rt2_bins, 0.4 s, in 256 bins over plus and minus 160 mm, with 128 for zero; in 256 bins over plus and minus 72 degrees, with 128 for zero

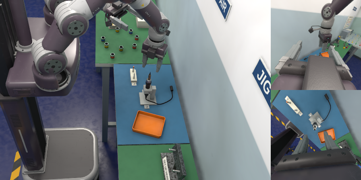R 460 -60 231, 0 -1 -100, 87 -50 0, 53. L 386 96 353, 70 -71 -7, -71 -69 -10, 94. Base. Camera 216 -978 1077, 14 67 -73, 99 -11 9

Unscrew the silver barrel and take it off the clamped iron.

0 129 135 99 128 128 113 130 128 128 128 128 128 128 0 128 128 128
